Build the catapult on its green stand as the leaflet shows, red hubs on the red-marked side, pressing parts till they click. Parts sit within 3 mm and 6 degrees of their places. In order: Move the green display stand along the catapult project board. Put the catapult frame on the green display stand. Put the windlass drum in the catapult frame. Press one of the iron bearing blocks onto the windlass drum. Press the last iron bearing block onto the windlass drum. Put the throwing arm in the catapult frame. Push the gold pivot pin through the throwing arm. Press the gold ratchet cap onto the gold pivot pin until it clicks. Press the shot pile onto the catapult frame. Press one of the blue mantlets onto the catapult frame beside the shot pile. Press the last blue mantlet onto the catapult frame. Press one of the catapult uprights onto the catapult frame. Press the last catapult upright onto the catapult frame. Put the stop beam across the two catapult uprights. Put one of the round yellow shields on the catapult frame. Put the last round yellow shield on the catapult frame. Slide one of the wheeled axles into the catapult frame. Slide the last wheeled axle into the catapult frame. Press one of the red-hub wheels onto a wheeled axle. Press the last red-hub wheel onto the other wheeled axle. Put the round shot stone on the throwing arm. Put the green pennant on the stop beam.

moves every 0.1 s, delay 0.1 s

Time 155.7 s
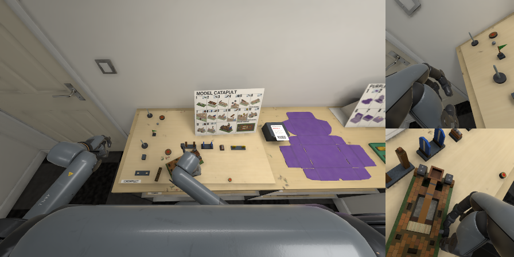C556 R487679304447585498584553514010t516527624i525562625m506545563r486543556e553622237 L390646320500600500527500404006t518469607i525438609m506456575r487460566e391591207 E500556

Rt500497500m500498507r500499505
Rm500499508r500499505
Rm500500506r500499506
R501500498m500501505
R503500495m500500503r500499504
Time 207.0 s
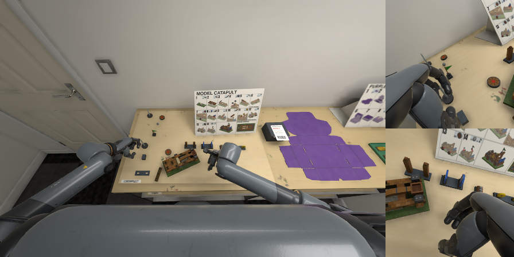C556 R521670309471587461521546586029t517524624i526570625m506570625r487541566e598605248 L417658324524597497492499400010t517472608i526435609m506457574r487460566e378582222 E500556

R525503506507472497500t500501500i500498500m500499500r500499500 L453480494500482513500
R525503506507472497500t500505499i500496500m500498500r500500499 L455481494499482512500
R525503505508471498500t501508498i500495499m500496499r500500497 L460483494499484511500
R525503506508471499500t500498500i500501500m500500501r500500501 L468487495498488509500
R522502509508472499500m500501500 L482493497498493505500
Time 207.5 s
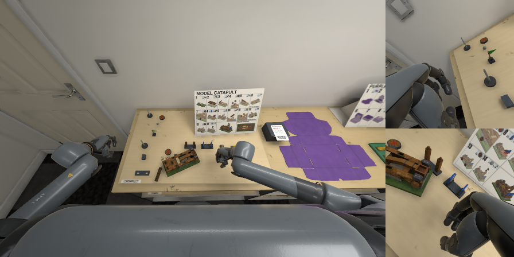C556 R536672312496594465473532591017t517532622i525565624m506566624r487540564e610592252 L394647321503600501523500403010t517472608i526435609m506456575r487460566e383582210 E500556

R517502512508472500500m500502501r500500502 L493498499
R510501517507472502500m500501500 L498500500500499501500
R505500522507472502500
R502499525507473503500
R500499526507473504500
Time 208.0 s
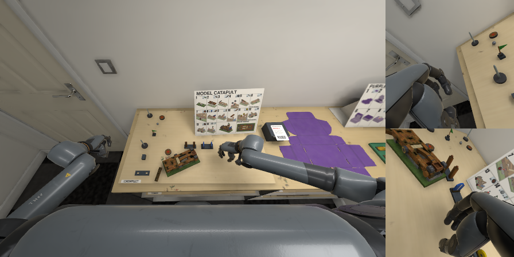C556 R543673322509598481428520567026t517526623i525568624m506568625r487540567e615581260 L390646321500600500527500404010t517472608i526435609m506456575r487460566e383582209 E500556

R500499526506472504500
R501500526506472504500
R501500526505473505500
R501500525504474505500
R499500521503477505500
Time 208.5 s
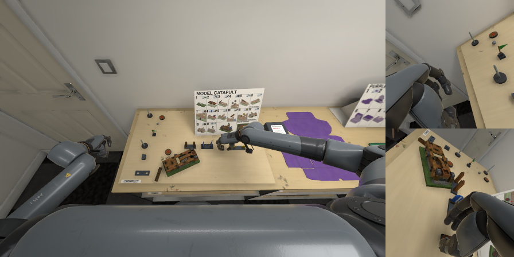C556 R543673337506600496403507524026t517526623i525568624m506568625r487540567e611574277 L390646321500600500527500404010t517472608i526435609m506456575r487460566e383582209 E500556

R499502516502482505500
R500507510501488503500
R500510506501493502500
R499508502
R500503500
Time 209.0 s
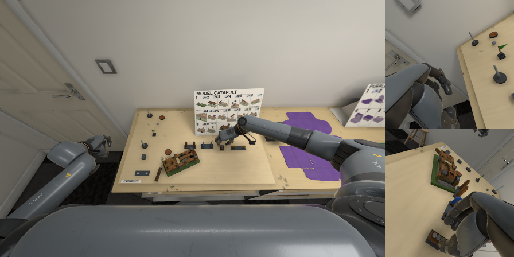C556 R543676344499600500400499499026t517526623i525568624m506568625r487540567e604579284 L390646321500600500527500404010t517472608i526435609m506456575r487460566e383582209 E500556

hold
hold
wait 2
R501508500
R502515499499501500500
R501515498
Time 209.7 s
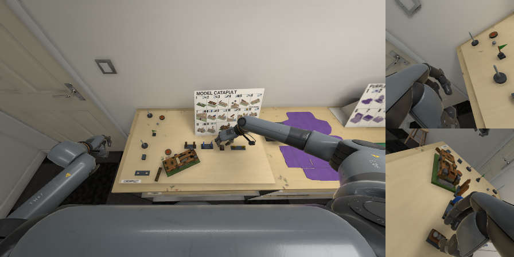C556 R543678344500600500400500499026t517526623i525568624m506568625r487540567e603580284 L390646321500600500527500404010t517472608i526435609m506456575r487460566e383582209 E500556

R500512499
R500510500
R500507500
R500504500
hold
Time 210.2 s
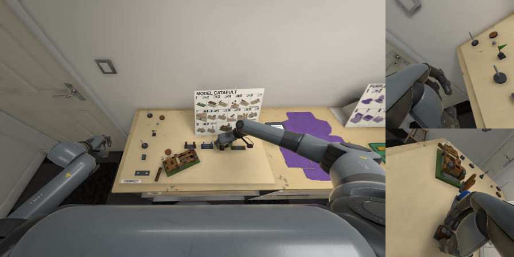C556 R543684343499600499400499500026t517526623i525568624m506568625r487540567e601584285 L390646321500600500527500404010t517472608i526435609m506456575r487460566e383582209 E500556

hold
Rt500502500i500498500m500497500
Rt500505500i500496500m500495500
Ri500496500m500495500
Ri500495500m500495500
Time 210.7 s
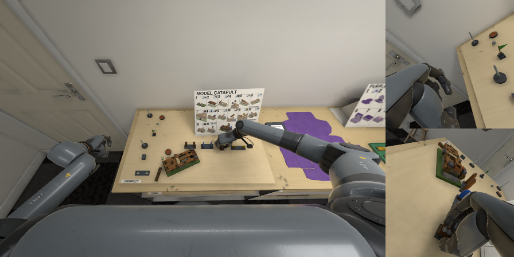C556 R543685343499600499400499500020t517528623i525566625m506565625r487540567e600584285 L390646321500600500527500404010t517472608i526435609m506456575r487460566e383582209 E500556

Rt500503500i500495500m500495500
Rt500503500i500495500m500500499
R501499500t500502500i500499500m500497499
R501496500t501509497i500496498m500494497r500500498
R500493500t502516495i499493497m500491497r500500497
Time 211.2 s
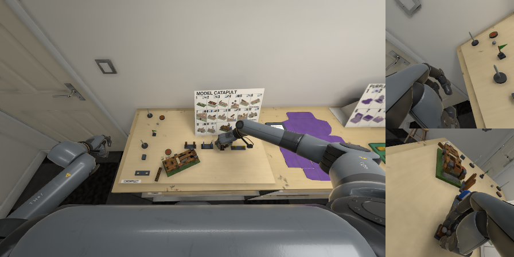C556 R543684343499600499400499500016t516530624i525562625m506562625r487540567e601584285 L390646321500600500527500404010t517472608i526435609m506456575r487460566e383582209 E500556

R500488500t502518494i499491497m500491496r500500497
R500485500t502518494i499491497m500491496r500500497
R500490500r500500497
Rr500500497
R500499500499500500500r500500497
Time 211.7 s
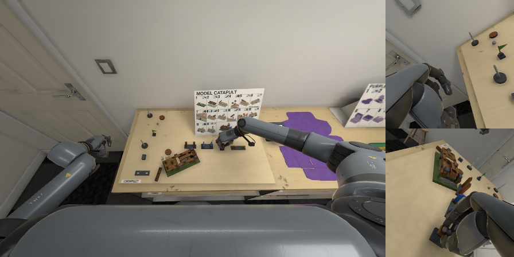C556 R543679343500600499400500500013t517532623i525561624m506561624r487540562e603581284 L390646321500600500527500404010t517472608i526435609m506456575r487460566e383582209 E500556

hold
Rr500501497
R499499500
R500490499e504491502
R499479499m500491497r500501499
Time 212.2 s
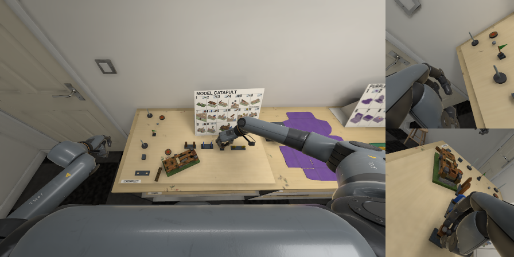C556 R543678343500600498400500500013t517532623i525561624m506561624r487541558e603581284 L390646321500600500527500404010t517472608i526435609m506456575r487460566e383582209 E500556

R496468498500498500500
R489463495500496500500
R474472489500494500500
R460486483500492500500 L500500500
R453495481500491500500e489504513
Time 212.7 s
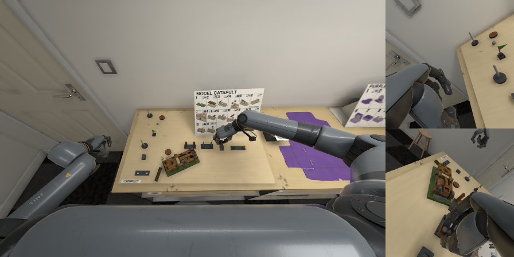C556 R535663340500600499400500493013t517532623i525561624m506561625r487542557e607573284 L390646321500600500527500404010t517472608i526435609m506456575r487460566e383582209 E500556

R451499480500490500500e485507515
R451499480501490500500e483510514
R452500479501490500500e480511515
R452500479500490501500
R452500479500491501500
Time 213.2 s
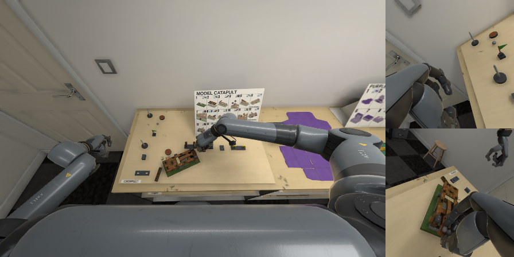C556 R508663328500600499403500474013t517532623i525561624m506561625r487542557e599577292 L390646321500600500527500404010t517472608i526435609m506456575r487460566e383582209 E500556

R452500480501491500500
R452500480500490500500
R452500479500490501500
R454501480501491501500
R461505483501493500500e467508511
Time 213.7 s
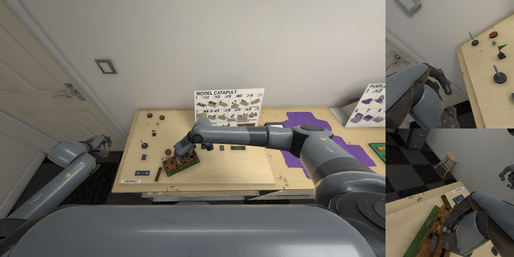C556 R482663317500600500410499457013t517532623i525561624m506561625r487542557e582584300 L390646321500600500527500404010t517472608i526435609m506456575r487460566e383582209 E500556

R470510487500494500500
R484515493
R495518498500499501500
R500517500
R501512500
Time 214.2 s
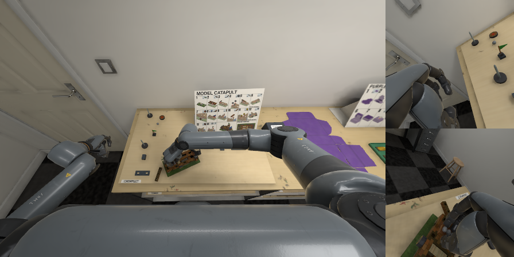C556 R471670312500600500413500451013t517532623i525561624m506561625r487542557e570589302 L390646321500600500527500404010t517472608i526435609m506456575r487460566e383582209 E500556

R501506500
hold
R500500500
hold
R500499500
R497495501501501500500
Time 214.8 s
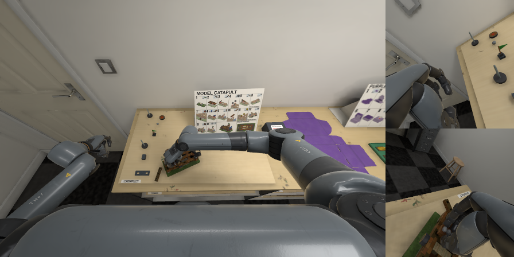C556 R471673312499600500413499451013t517532623i525561624m506561625r487542557e569591301 L390646321500600500527500404010t517472608i526435609m506456575r487460566e383582209 E500556

R493491503
R490494504501502501500
R490500504500502502500
R494505502500501501500
R498507501
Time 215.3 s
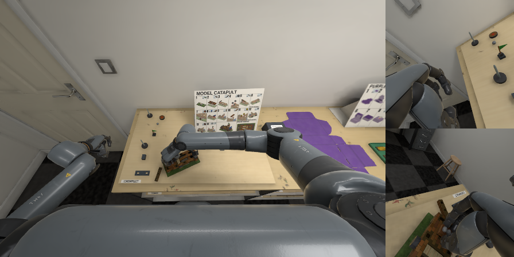C556 R467670314498600501412499453013t517532623i525561624m506561625r487542557e567591302 L390646321500600500527500404010t517472608i526435609m506456575r487460566e383582209 E500556

hold
R501501500
hold
hold
R500502500
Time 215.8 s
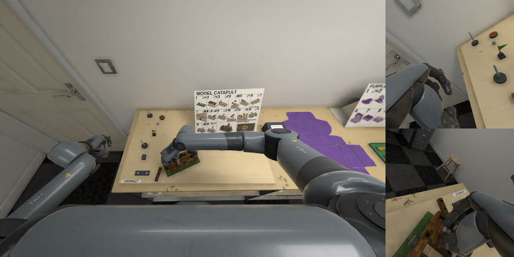C556 R467672314498600501412499453013t517532623i525561624m506561625r487542557e566591301 L390646321500600500527500404010t517472608i526435609m506456575r487460566e383582209 E500556

R500503500499500501500
R500504500
R500504500
R500504500
R500505500
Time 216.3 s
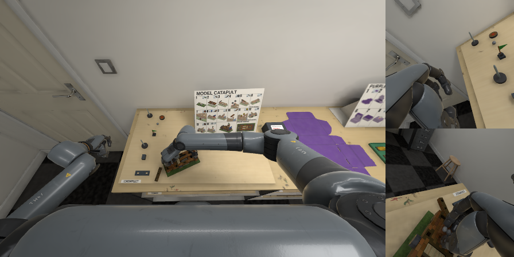C556 R467674314497600500412498453013t517532623i525561624m506561625r487542557e565592301 L390646321500600500527500404010t517472608i526435609m506456575r487460566e383582209 E500556

hold
hold
Rt501509497i500495498m500496498
Rt500499500i500499500m500499500
Ri500501500m500501500
Rt500499500i500502500m500502500
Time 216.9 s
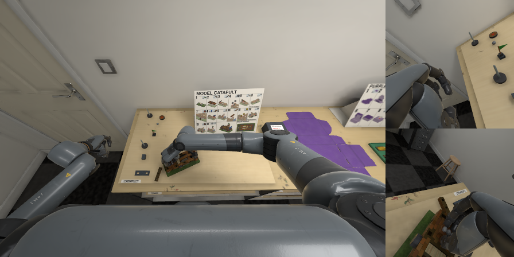C556 R467674314497600500412498453014t517531623i525562624m506561625r487542557e565592301 L390646321500600500527500404010t517472608i526435609m506456575r487460566e383582209 E500556

Rt500498500i500502500m500502500
Rm500502500
hold
R500499500
R500498500t500498501i500496500m500494499r500498510
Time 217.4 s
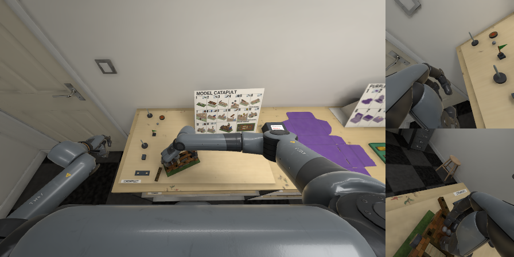C556 R467674314497600500412498453018t517529623i525564624m506564625r487542557e565592301 L390646321500600500527500404010t517472608i526435609m506456575r487460566e383582209 E500556

Rt500498501
Ri500496500
Ri500495500m500501500
Ri500497500m500501500
Rt501509498i500498499m500497499r500500499
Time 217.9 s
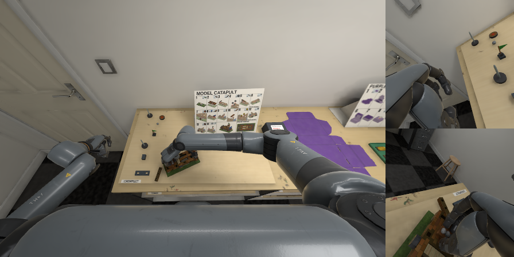C556 R467674314497600500412498453017t517526624i525560625m506559624r487540567e565592301 L390646321500600500527500404010t517472608i526435609m506456575r487460566e383582209 E500556

Rt501516495i500495497m500493497r500500497
Rt502521494i499491496m500490496
Rt502519494r500500497
Rt502518495r500500497
R499501499500500499500r500500497
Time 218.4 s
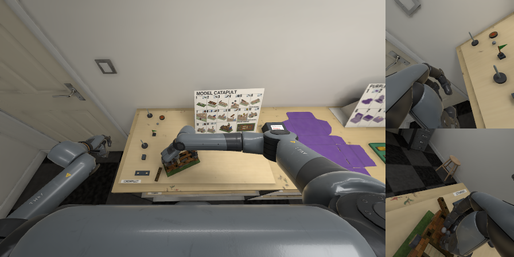C556 R467674314497600500412498453013t517530623i525560624m506559624r487540564e565592301 L390646321500600500527500404010t517472608i526435609m506456575r487460566e383582209 E500556

R499503499r500500497
R500504500
R500505500r500501497
hold
R501503500
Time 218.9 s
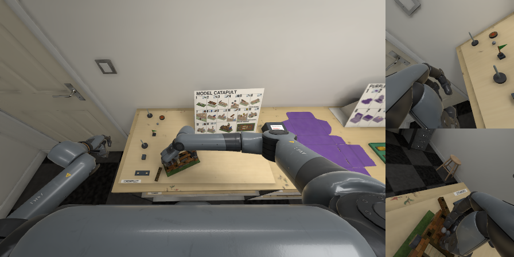C556 R466675314498600501412499453013t517530623i525559624m506558624r487540559e564592301 L390646321500600500527500404010t517472608i526435609m506456575r487460566e383582209 E500556

R501499500r500501499
R500498500
R500498501
hold
hold
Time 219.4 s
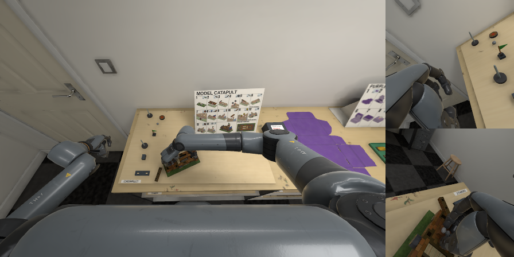C556 R467674314498600500412499453013t517530623i525560624m506559624r487542557e565592301 L390646321500600500527500404010t517472608i526435609m506456575r487460566e383582209 E500556

hold
hold
R500501500
R500502499t501513496i499493498m500493497r500501499
Rt500504499i500498499m500497499r500501500
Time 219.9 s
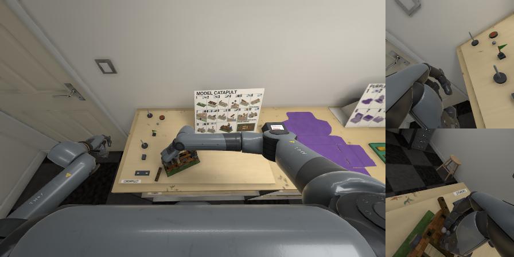C556 R467674314498600500412499453013t517530623i525560624m506559624r487542557e565592301 L390646321500600500527500404010t517472608i526435609m506456575r487460566e383582209 E500556

Rt500499500i500501500m500501500r500499500
Rt500499500i500501500r500499501
Rt500498500i500502500m500502500
Rt500498500i500502500m500503500
Rt500497500i500503500m500503500
hold
Rt500497500
hold
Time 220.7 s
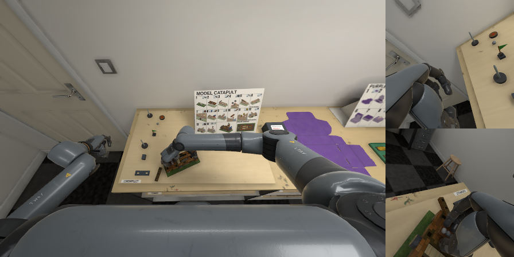C556 R467674314498600500412498453021t517526623i525564624m506563625r487542558e564592301 L390646321500600500527500404010t517472608i526435609m506456575r487460566e383582209 E500556

Rt501498500
Rt501498500
hold
R500499501
R501491501
R504482501500501500500t499501501i500498500m500499500r500498509
R518482506500504500500t499504501
R534486511499508500500t499505500e534487497
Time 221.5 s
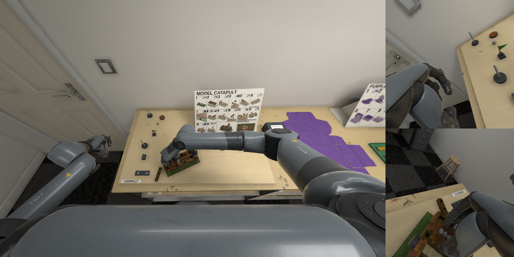C556 R467671314498600500411499454023t517524623i525564624m506563625r487541560e567591301 L390646321500600500527500404010t517472608i526435609m506456575r487460566e383582209 E500556

R544493514499510500500i500501500
R548498516500510500500t501506499i500498500m500498499r500501500
R549500517500511500500t500502500i500500501m500501500
R548499517500511499500t500504499i500498499m500498499
R547500517499511499500t500500501i500501500m500501501r500500501
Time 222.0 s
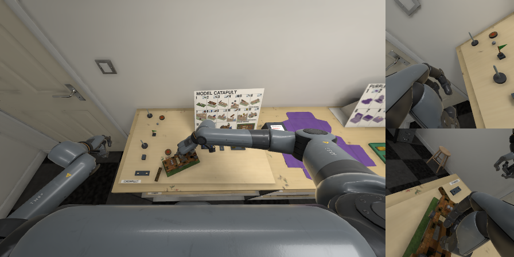C556 R490667322498600501404498470014t517531623i525562625m506561624r487540566e586585296 L390646321500600500527500404010t517472608i526435609m506456575r487460566e383582209 E500556

R545500520499511499500
R537501527500512499500
R527500535500512500500e505492501
R514501535500509500500
R504503531500507499500
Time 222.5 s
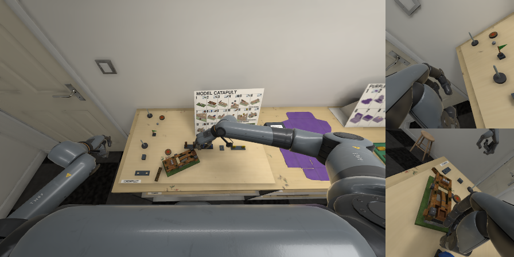C556 R511667336499600500400499492015t517531624i525563625m506562625r487540567e597580291 L390646321500600500527500404010t517472608i526435609m506456575r487460566e383582209 E500556

R499508519
R499510509500502500500
R500507503
hold
hold
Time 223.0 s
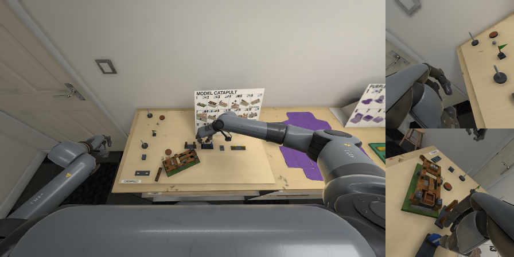C556 R513671346500600500400500499015t517531624i525563625m506562625r487540567e593582294 L390646321500600500527500404010t517472608i526435609m506456575r487460566e383582209 E500556

hold
R500509500499500500500
R501518500499501500500
R501519500499501500500
R501515501
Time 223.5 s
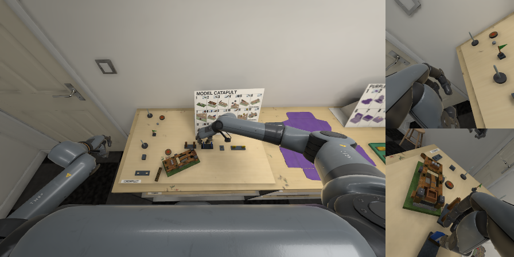C556 R513675345500600499400500500015t517531624i525563625m506562625r487540567e592584294 L390646321500600500527500404010t517472608i526435609m506456575r487460566e383582209 E500556

R500511500
R500508500
R500505500
hold
hold
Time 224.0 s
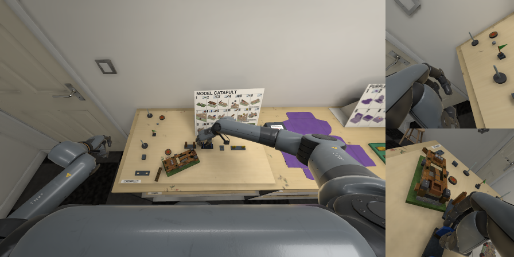C556 R513680346500600498400500500015t517531624i525563625m506562625r487540567e589587294 L390646321500600500527500404010t517472608i526435609m506456575r487460566e383582209 E500556

Rt500505500i500497500m500496500
Rt500507500i500495500m500494500
Rt500507500i499495500m500494500
Rt500507500i499494500m500494500
R500499500t500506500i499494500m500494500
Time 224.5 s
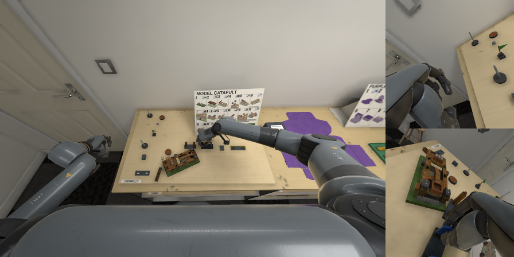C556 R513680346500600499400500500004t517537624i524558625m506557625r487540567e589587293 L390646321500600500527500404010t517472608i526435609m506456575r487460566e383582209 E500556

R500496500t500503499i500497500m500498499
R500492500t501510496i500496498m500496497r500500499
R500487500t502518492i499493496m500493495r500500497
R500485499t503523491i499491496m500490495
R500490499t502521492i499490496r500500497
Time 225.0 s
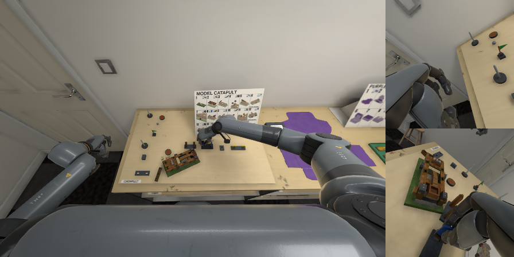C556 R513676346500600499400500500000t517539624i524556625m506555625r487540565e590585293 L390646321500600500527500404010t517472608i526435609m506456575r487460566e383582209 E500556

Rr500500497
Rm500490495r500500497
Rr500500497
R500499500
R500490500r500500497
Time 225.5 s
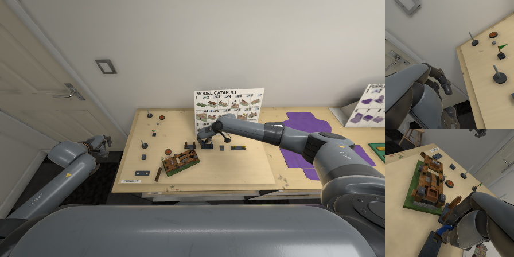C556 R513675345500600499400500500000t517540624i524557625m506555625r487541561e592584293 L390646321500600500527500404010t517472608i526435609m506456575r487460566e383582209 E500556

R500479500e508487503
R498468498500498500500
R492463494500496500500t503519492r500501498
R479471485500493501500
R467483475499490501500
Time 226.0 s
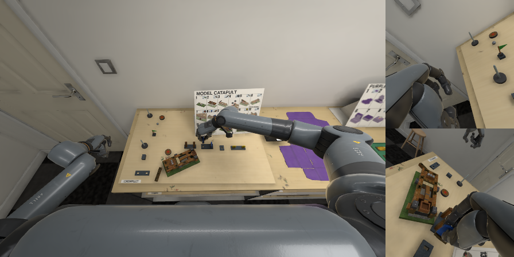C556 R510660344500600499400500496000t517540624i524557625m506555625r487541557e595578294 L390646321500600500527500404010t517472608i526435609m506456575r487460566e383582209 E500556

R460493470499489501500r500502499
R458498470499489502500
R458500470499488502500
R459500469499488502500e477507511
R459500469500488502500
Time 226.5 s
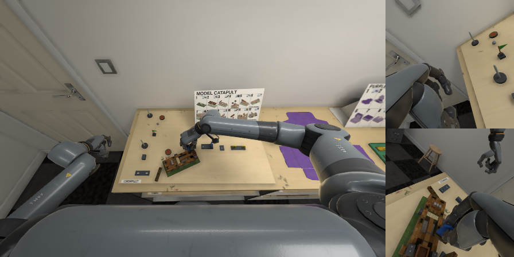C556 R488657327497600497403496475000t517540623i524557625m506555625r486543556e588581298 L390646321500600500527500404010t517472608i526435609m506456575r487460566e383582209 E500556

R459500470500488502500
R460501470499489502500
R461501472499489502500
R467506476499491501500
R475511482499493501500
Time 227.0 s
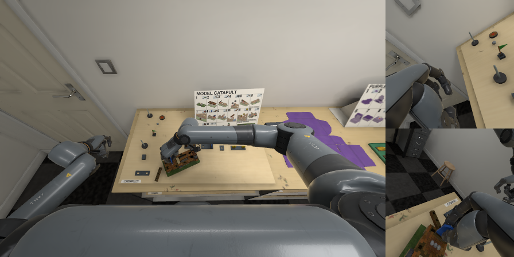C556 R467658311495600495411493455000t517540623i524557625m506555625r486543556e572586303 L390646321500600500527500404010t517472608i526435609m506456575r487460566e383582209 E500556

R487515490500496501500
R497518496
R501516500
R501512500
hold
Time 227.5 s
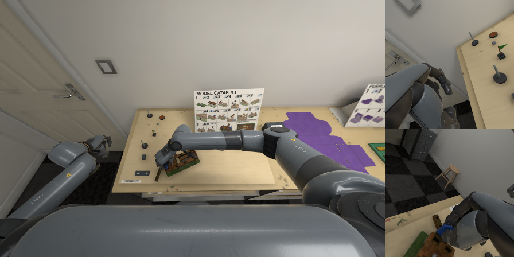C556 R462666307494600494414492450000t517540623i524557625m506555625r486543556e564591302 L390646321500600500527500404010t517472608i526435609m506456575r487460566e383582209 E500556

R500502500
hold
R500500500
hold
R500502500
R499504501500499499500
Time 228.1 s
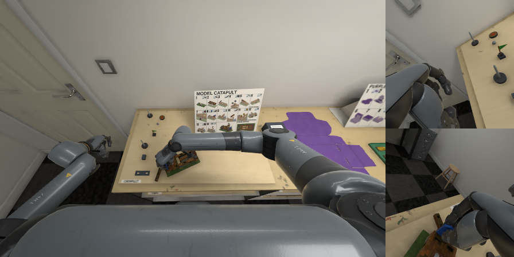C556 R462668307494600494414492450000t517540623i524557625m506555625r486543556e564591302 L390646321500600500527500404010t517472608i526435609m506456575r487460566e383582209 E500556

R499504500
R500503500
R500504500
R500505500
R500505499
